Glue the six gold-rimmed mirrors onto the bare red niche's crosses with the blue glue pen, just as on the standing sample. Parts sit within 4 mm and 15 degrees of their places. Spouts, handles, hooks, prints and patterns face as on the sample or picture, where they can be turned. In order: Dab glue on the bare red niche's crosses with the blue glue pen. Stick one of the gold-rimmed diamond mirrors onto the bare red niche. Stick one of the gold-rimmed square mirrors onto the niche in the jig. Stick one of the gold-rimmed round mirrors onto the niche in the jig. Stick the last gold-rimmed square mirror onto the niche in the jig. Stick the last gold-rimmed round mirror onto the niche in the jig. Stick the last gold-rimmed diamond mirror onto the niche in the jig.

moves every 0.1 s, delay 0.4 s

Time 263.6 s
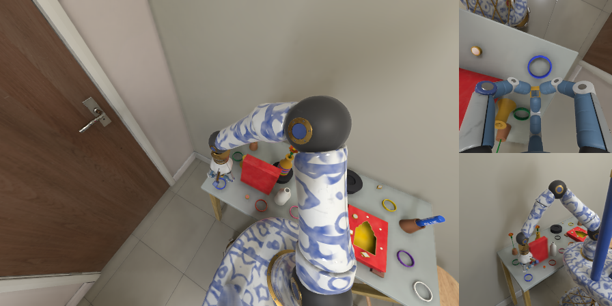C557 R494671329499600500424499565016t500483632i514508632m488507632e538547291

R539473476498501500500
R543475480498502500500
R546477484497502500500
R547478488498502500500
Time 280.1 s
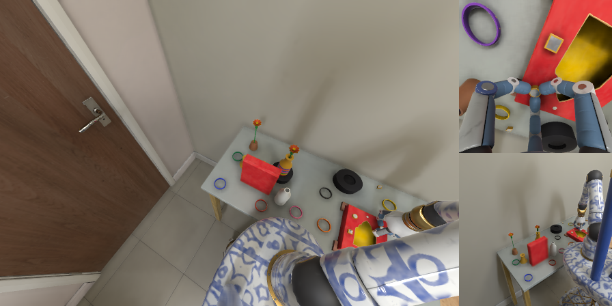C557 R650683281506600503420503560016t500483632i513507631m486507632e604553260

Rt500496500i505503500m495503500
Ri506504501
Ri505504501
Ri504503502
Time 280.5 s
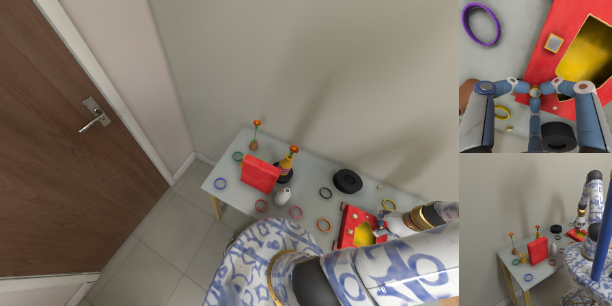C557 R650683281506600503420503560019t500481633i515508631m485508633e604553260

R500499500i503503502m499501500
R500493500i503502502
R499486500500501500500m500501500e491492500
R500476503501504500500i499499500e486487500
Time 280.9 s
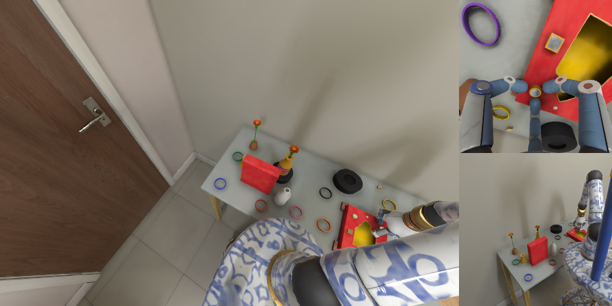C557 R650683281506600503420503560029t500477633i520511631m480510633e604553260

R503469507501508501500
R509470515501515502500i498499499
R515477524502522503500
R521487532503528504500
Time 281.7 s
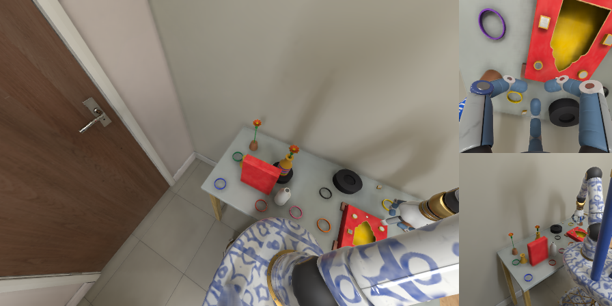C557 R655667290503600504440499580030t500477633i521512633m480512633e598550264

R526516538503534504500
R525520538503533504500
R523524536503531505500
R519527530503525504500
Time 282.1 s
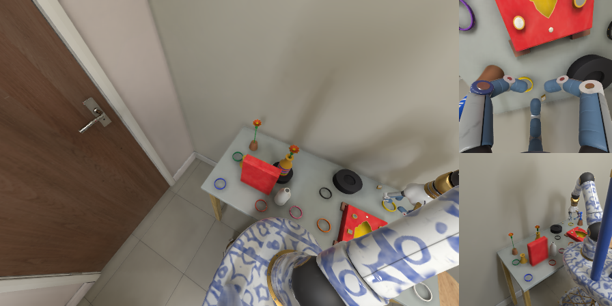C557 R666669306499600507489493599030t500477633i520512632m480512633e605562276

R514527523502519502500
R508522514502511501500
R504516506
R502508501501501499500
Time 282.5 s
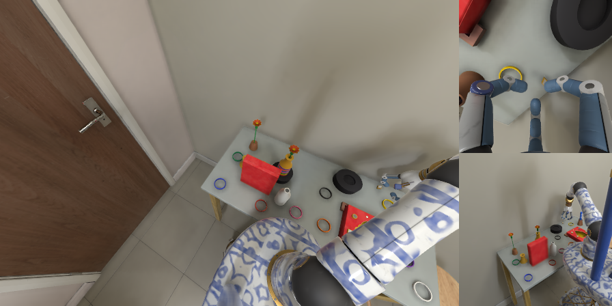C557 R676680324495599512540491591030t500477633i520512632m480512633e613582285

hold
hold
R500500500500500500500
R500500500
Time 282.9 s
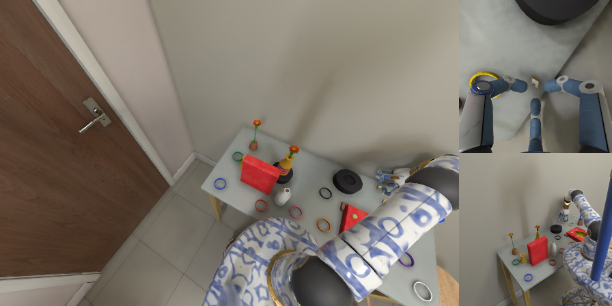C557 R679687328495599514550491586030t500477633i520512632m480512633e615591286

hold
hold
hold
R500506500500501500500
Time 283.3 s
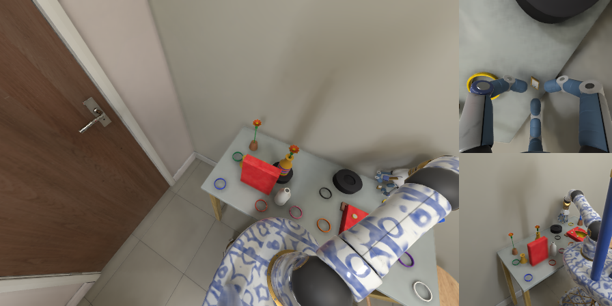C557 R679687328496599514550490586030t500477633i520512632m480512633e615591286

R500513501500502500500
R500513502
R499511501
R499507501
hold
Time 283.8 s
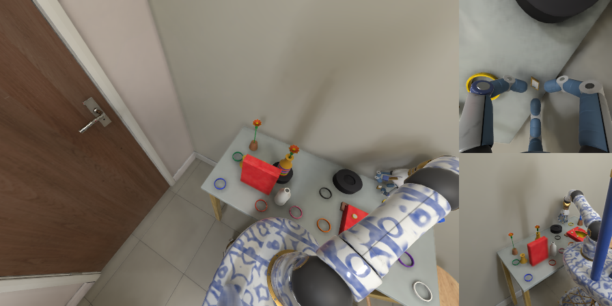C557 R679689328496599514551490586030t500477633i520512632m480512633e616592287

R500501500
R500501500
hold
hold
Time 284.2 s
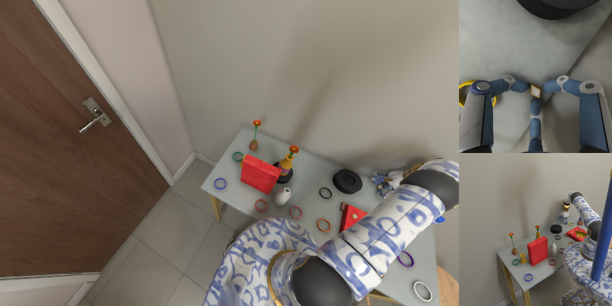C557 R678693329496599514551490585030t500477632i520512632m480512633e616595287

R500500500t500504501i496497500m505497500
hold
Rt500504500i496497500
Rt500503500i496498500m505497500
Rt500503500i496498500m505497500
Rt500503500i496498500m505497500
Rt500499500i499500500m501499499
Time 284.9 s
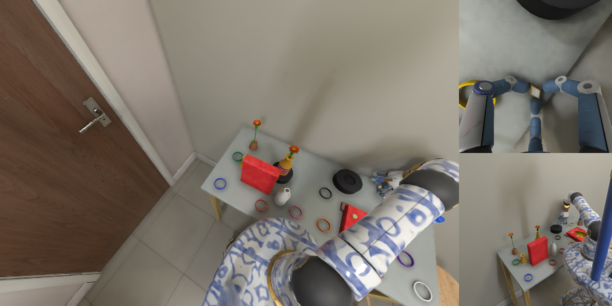C557 R678693329496599514551491585022t500481633i517510633m484509633e616595287

Rt500501498i497498497m503498496
Rt500502498i496498497m504498496
R500499500m504499498
R500494499t500503499i496498498
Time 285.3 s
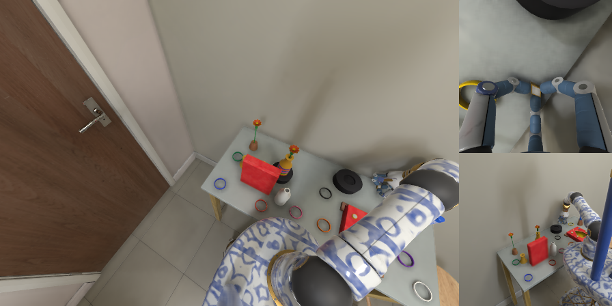C557 R679693329496599514551490585016t500483633i515508633m487507634e616595287

R500486497i496497498
R497475493499503500500
R493467489498506501500t500502499i497497498m501500500
R487465484497510501500
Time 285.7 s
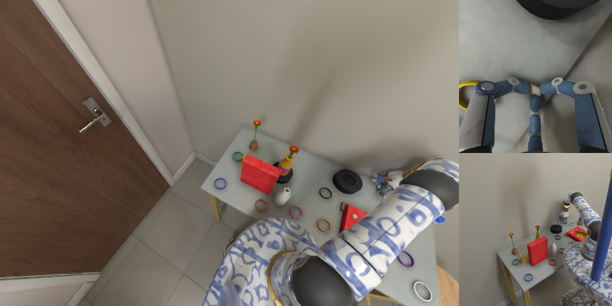C557 R678693329496599514551490585015t500483632i514508632m489506632e616594287

R482469480496513501500m502500500
R478476478496515502500i496496497m502500499
R477483478496517502500e478471501
R477488479495517502500
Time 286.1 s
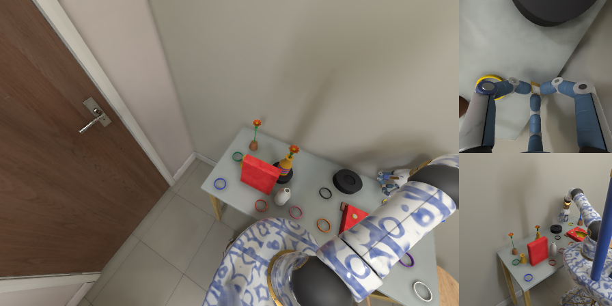C557 R677681325496599512557492582014t500484632i514508633m489506632e611580286

R477491480495516502500t500503498
R477494479495516501500
R477496479495517501500
R477498480495517501500
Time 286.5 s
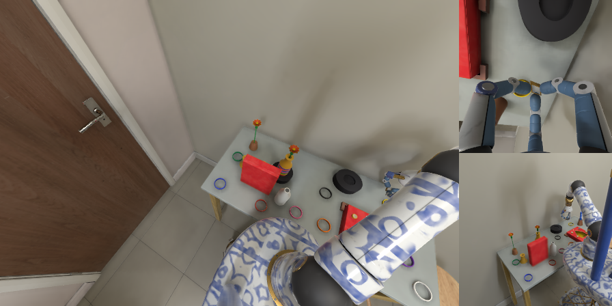C557 R667671316497600508575497566014t500483633i514508633m489506632e602566285

R477500481496516500500
R477503480496516500500t500502498i497496497m501501500
R477507480496517500500i497497498m500501500
R479512482496515500500
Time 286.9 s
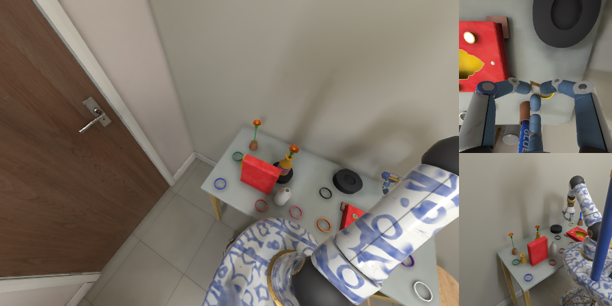C557 R657669306497600501589502545014t500484633i514508633m489506632e594558285

R481517483496513500500
R488517489497508500500
R495513495499503500500
R499507498
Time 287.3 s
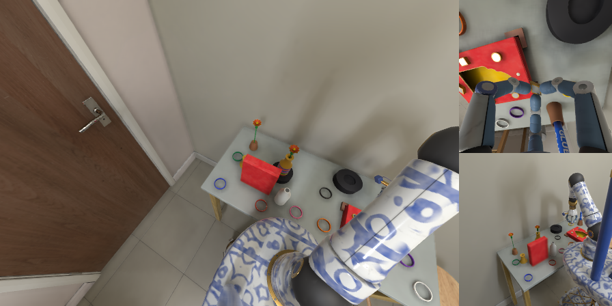C557 R647671297498600497598503522015t500483632i514508633m489507632e588554285

R500502499
hold
hold
R501506497500506500500
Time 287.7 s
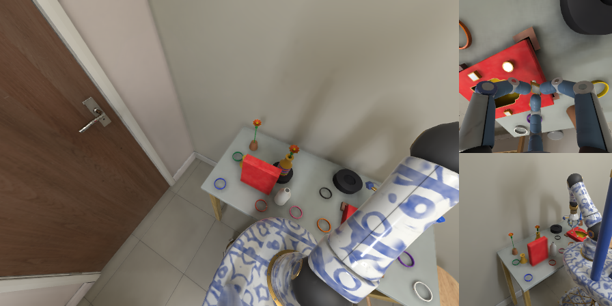C557 R643678293497600494599503512015t500483632i514508633m489507632e589556287

R502511494499511500500
R501511496499508500500
R500508499
R499505499
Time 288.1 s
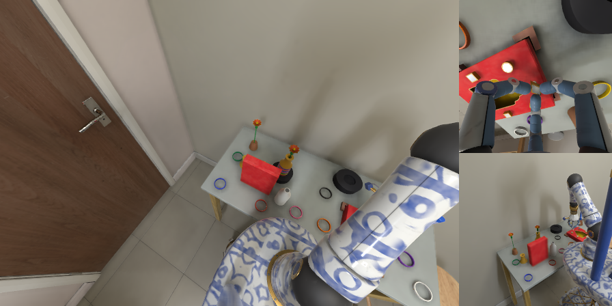C557 R643679292497600494600503508015t500483632i514508633m489507632e589557287

R500503499
R500502500
Rt500502499i497497498m501499499
Ri496497498m502498499
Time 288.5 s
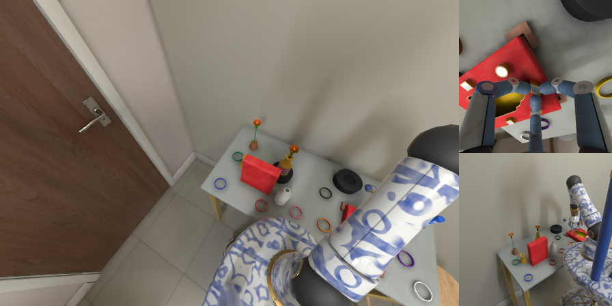C557 R643683291497600493600503501015t500483632i514508632m488507633e591559289

Rt500503499
Rt500502499i497498499m502499500
Rt500501500i499499500m501500500
Rt500499500i501500500m500501500
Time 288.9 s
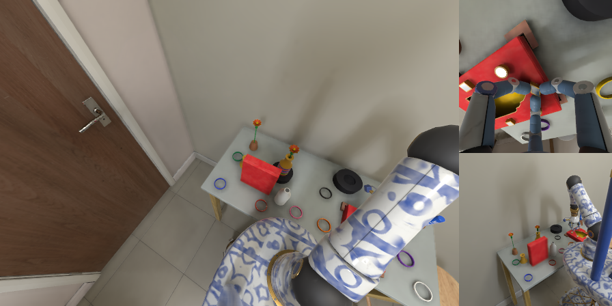C557 R643683291497600493600503501015t500483632i514508632m488506632e591559289

Rt500498500i501501500m499501500
Rt500498500i502501500m498502500
Rt500497500i503501500m497502500
Rt500495500i505503500m494504500
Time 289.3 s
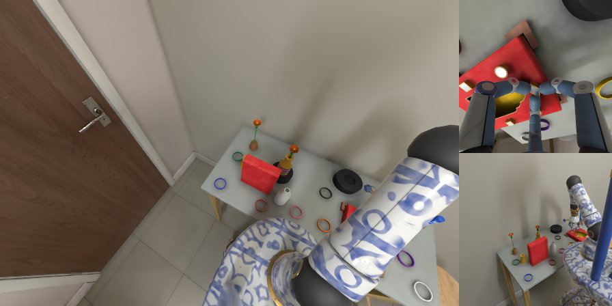C557 R643683291497600493600503501016t500483632i514508632m488506633e591559289

Rt500496500m494504500
Ri503502501
Ri502501501m497502500
R500499500i501501501
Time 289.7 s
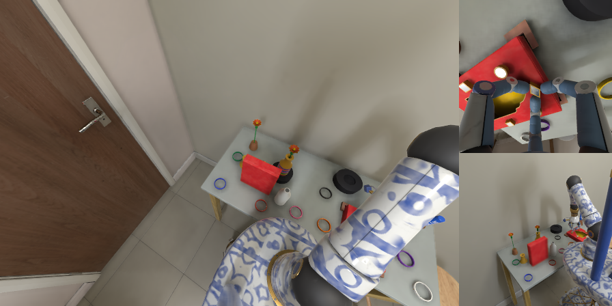C557 R643683291497600493600503501022t500479632i517509632m485508633e591559289

R500495500
R500491500
R500487500
R501486501
